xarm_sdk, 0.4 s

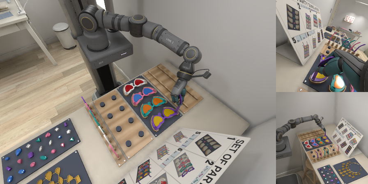R 647 157 922, 43 2 -90, 3 -100 -1, 0, tips 15 34 104, 14 45 106, 5 37 53. Base. Camera 799 -150 1434, -50 29 -82, 52 85 -2
arm.set_servo_cartesian([647.0, 157.2, 922.0, -179.6, -25.4, 1.7])
arm.set_gripper_position(0)
arm.move_thumb(14.8, 33.9, 104.1)
arm.move_index(14.0, 44.6, 105.9)
arm.move_middle(5.4, 37.4, 53.0)
base.move(0.0, 0.0, 0.0)

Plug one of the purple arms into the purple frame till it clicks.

arm.set_servo_cartesian([648.2, 157.1, 919.0, -179.5, -24.8, 0.0])
arm.move_thumb(15.6, 31.5, 104.4)
arm.move_index(13.8, 47.0, 106.0)
arm.move_middle(5.3, 37.5, 53.3)
